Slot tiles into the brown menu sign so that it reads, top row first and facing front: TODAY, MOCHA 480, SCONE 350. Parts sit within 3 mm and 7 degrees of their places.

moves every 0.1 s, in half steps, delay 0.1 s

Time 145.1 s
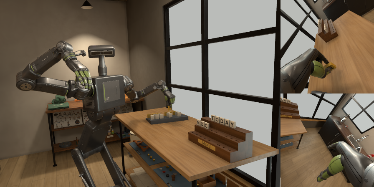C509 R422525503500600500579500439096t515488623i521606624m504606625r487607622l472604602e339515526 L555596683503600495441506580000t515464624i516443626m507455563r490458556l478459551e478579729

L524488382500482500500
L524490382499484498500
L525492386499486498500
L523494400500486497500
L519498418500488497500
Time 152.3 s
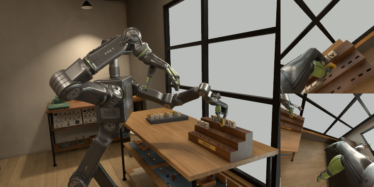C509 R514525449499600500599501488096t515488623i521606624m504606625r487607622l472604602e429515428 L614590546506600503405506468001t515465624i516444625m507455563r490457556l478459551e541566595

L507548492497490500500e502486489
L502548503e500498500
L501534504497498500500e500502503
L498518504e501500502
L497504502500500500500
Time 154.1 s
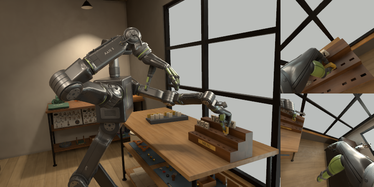C509 R514525449500600500599501488096t515488623i521606624m504606625r487607622l472604602e430515427 L617602542505600500408505461001t516465624i516444625m507455563r490457556l478459551e542562592

L498506504e500498500
L497508502e500498500
L498510501e499498498
L500508503e500498497
L497508502e499500498
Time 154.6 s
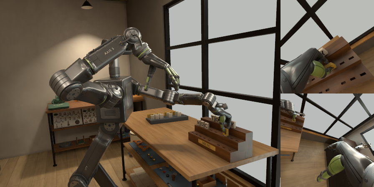C509 R514525449500600500599501488096t515488623i521606624m504606625r487607622l472604602e429515428 L617605542503600500408503460001t516465624i516444625m507455563r490457556l478459551e542561592

Le499500498
hold
hold
L498498501500502500500t501492498i501506498
Lt500501500i500501500
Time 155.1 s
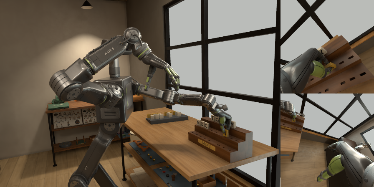C509 R514525449500600500599501488096t515488623i521606624m504606625r487607622l472604602e429515427 L617606542503600500408503460001t516465624i516444625m507455563r490457556l478459551e542561592

Lt500502500i500498500
Lt500504500i499497500
hold
Li500498500
Li500498500m500501505r500502503l500500503
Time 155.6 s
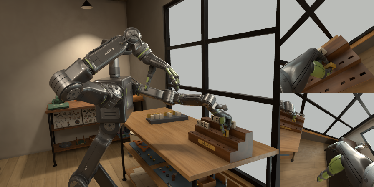C509 R514525449500600500599501488096t515488623i521606624m504606625r487607622l472604602e429515427 L617606542503600500408503461006t515469624i516440625m507455563r490457556l478459551e542561592

L497496502t500504500i500493500m500501504r500503504l500501503
L497486502t500507500i499490500m500501508r500502506l501502506
L497474502
L496460505499504498500m500499504l500500503
L493454510500508500500m500500502r500500502l500500502
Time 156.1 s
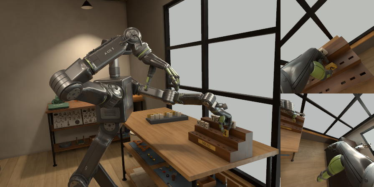C509 R514525449499600500599501488096t515488623i521606624m504606625r487607622l472604602e429515427 L617604542503600500408503461016t515475624i515431625m507457571r490460562l479461557e542560593

L490468517500514500500m499500502r500500502l500500502
L488488524500518500500r500500502
L481498534500520500500m500500502r500500502
L474498545500524500500
L464498559500526500500e492514593
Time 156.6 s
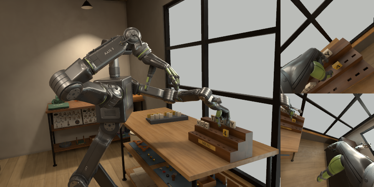C509 R514525449500600500599501488096t515488623i521606624m504606625r487607622l472604602e429515427 L614597547504600499404504474019t515477624i515429625m506457573r490460565l479461559e544561604

L455498574500528500500
L446500588500530500500
L438502601498530501500
L429504618500532503500
L423504630501534502500e416488651
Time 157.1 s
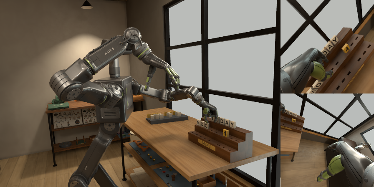C509 R514525449500600500599501488096t515488623i521606624m504606625r487607622l472604602e430515427 L601598569505600499400505501019t515477624i515429625m507457574r490460566l479461559e537566636

L417504640500534500500e392470653
L413504648498534501500
L410506650498536501500
L412504649498536501500
L419504638498532501500
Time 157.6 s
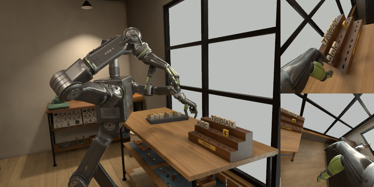C509 R514525450500600500599500488096t515488623i521606624m504606625r487607622l472604602e430516427 L579599607505600498406505533019t515477624i515429625m507457574r490460566l479461559e505556676

L426504625498530501500
L432504616498528501500
L440504610497526500500
L446504605499524498500e428458501
L442506609500524500500e434490499
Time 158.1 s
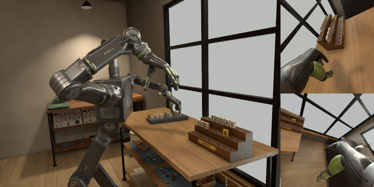C509 R513525450500600500599500488096t515488623i521606624m504606625r487607622l472604602e430515427 L558601641504600496419506559019t515477624i515429625m507457574r490460566l479461559e473530687

L435508616500526500500e436502498
L430510623499528498500e448504497
L426512628499532498500e468504497
L424514629500534500500
L428514621500532500500
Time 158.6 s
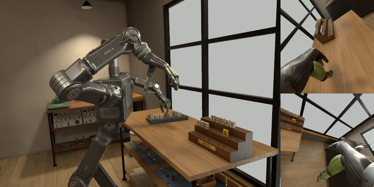C509 R513525450500600500599500488096t515488623i521606624m504606625r487607622l472604602e430516427 L540604674505600495437507577019t515477624i515429625m507457574r490460566l479461559e458529686

L437514610500530500500
L446514595501530502500
L454516579502528503500
L464516562501524502500
L472518549501522502500
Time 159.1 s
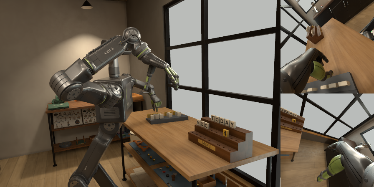C509 R513525450500600500599500488096t515488623i521606624m504606625r487607622l472604602e430516427 L523608702504600493461508592019t515477624i515429625m507457574r490460566l479461559e463534687

L480518537504522502500
L486520525504518502500
L492524516501510502500
L494524509
L498516504501502502500
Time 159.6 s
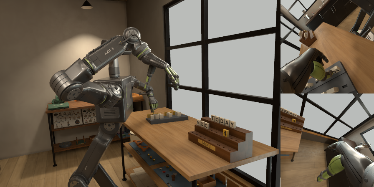C509 R513525450500600500599500488096t515488623i521606624m504606625r487607622l472604602e430516427 L518614712503600493476508597019t515477624i515429625m507457574r490460566l479461559e474539687

hold
hold
hold
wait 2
L502498496
L502498493
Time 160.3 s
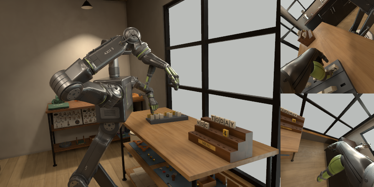C509 R513525450500600500599500488096t515488623i521606624m504606625r487607622l472604602e430516427 L518616713502600493477507597019t515477624i515429625m507457574r490460566l479461559e476540687

hold
hold
Lt500499500
L499510498t500495500i500504500
L499522498502500499500
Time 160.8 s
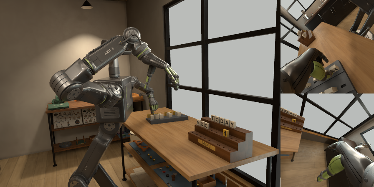C509 R513525450500600500599500488096t515488623i521606624m504606625r487607622l472604602e430516427 L518616712502600493477507597018t515476624i515429625m507457574r490460566l479461559e476539687

L500528497t500495500i500505500
L500526497t500496500i500505500
L502516499t500496500i500505500
L502506499t499496500i500505500
Lt500496500i501505500
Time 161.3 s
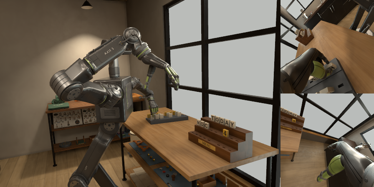C509 R513525450500600500599500488096t515488623i521606624m504606625r487607622l472604602e430516427 L518623712502600493477507597007t515469624i515437625m507457574r490460566l479461559e479542687

Lt500496500i501505500
Lt500496500i501505500
Lt500499500
Lt500495498i500505498m500500499
Lt501489496i501510496m500500497r500500497l500500498
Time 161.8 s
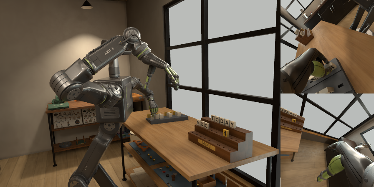C509 R513525450500600500599500488096t515488623i521606624m504606625r487607622l472604602e430516427 L518623712502600494477507597002t515466625i516442626m507457574r490460566l479461559e479542687

L499496498t502485495i502513495l501500497
L499482498m500500497r500500497
L500464497501498502500m500500497r500500497l501499498
L504444492501492502500m500500497r500500497l500500498
L508430487500486500500t501486495m500500497r500500497l500500498
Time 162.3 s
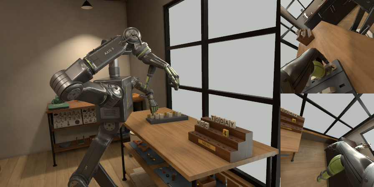C509 R514525450500600500599500488096t515488623i521606624m504606625r487607622l472604602e430516427 L518618712502600494476506597000t515465624i516443625m507457570r490460562l479460556e476540687

L513440480500482500500
L520456473498478501500m500500497r500499497l500499498
L532464459498476501500
L542468446499474498500i502513495m500500497l500499498
L553470430499472498500m500500497r500499498l500499498
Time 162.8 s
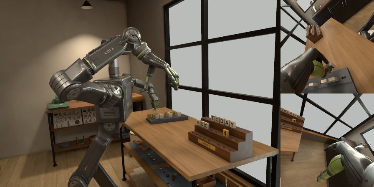C509 R513525450500600500599500488096t515488623i521606624m504606625r487607622l472604602e430516427 L524604704503600494457506590000t515464624i516442625m507456566r490459558l479459553e463533687

L560470417500470500500
L570472400500468500500
L580474387500466500500m500499499r499498499
L586476375500464500500
L590480370500464500500
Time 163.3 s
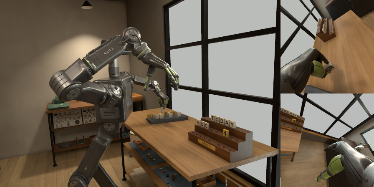C509 R513525450500600500599500488096t515488623i521606624m504606625r487607622l472604602e430516427 L542597678504600496432505573000t515464624i516443625m507456563r490457556l478458551e457529686

L585484376499468498500
L576486388499470498500
L570488393500470500500
L567490392500472500500
L566490395499472498500
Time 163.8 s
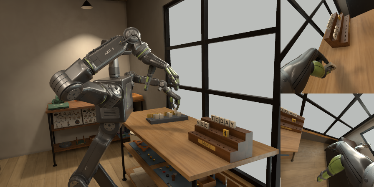C509 R513525450500600500599500488096t515488623i521606624m504606625r487607622l472604602e430516427 L563593646505600497414505551000t515464624i516443625m507455563r490457556l478458551e470530687

L572490386499468498500
L580490370500464500500
L585490364502460499500
L584490362502460499500e656578401
L576494368502462499500
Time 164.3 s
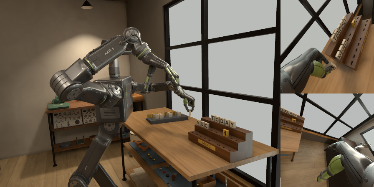C509 R514525450500600500599500488096t515488623i521606624m504606625r487607622l472604602e430516427 L584590611506600498402506521000t515464624i516443625m507455563r490457556l478458551e503554677

L566496378502464499500
L554498395502466499500
L546498411502468499500
L536502428502470499500e558492407
L528504444502472499500e542486423
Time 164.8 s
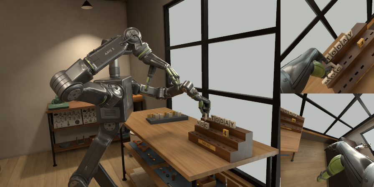C509 R514525449499600500599501488096t515488623i521606624m504606625r487607622l472604602e430516427 L601590581506600500401506488000t515464624i516443625m507455563r490457556l478458551e533563645

L521504462500474500500e529494436
L514508475500476500500e519500448
L508524484502478499500
L503542490500482500500
L500548497500486500500
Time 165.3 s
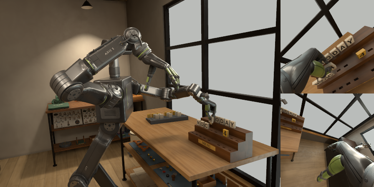C509 R514525449500600500599500488096t515488623i521606624m504606625r487607622l472604602e430516427 L605594571506600502406506465000t515464624i516443625m507455563r490457556l478458551e541562629

L500536503
L497520502499498498500
L497506502
Lt502487496
hold
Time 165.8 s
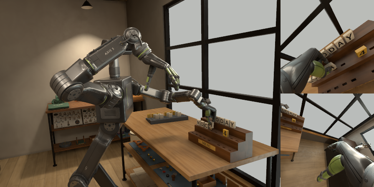C509 R514525449500600500599501488096t515488623i521606624m504606625r487607622l472604602e430516427 L606601571506600502408506461000t515464624i516443625m507455563r490457556l478458551e540566627

hold
hold
hold
L496498505
hold
L496498505
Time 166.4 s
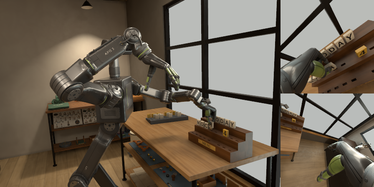C509 R514525449500600500599501488096t515488623i521606624m504606625r487607622l472604602e430516427 L605601572506600502408506461000t515464624i516443625m507455563r490457556l478458551e540566627

hold
hold
hold
L497502500500498497500
L497506500500496493500
L497508500
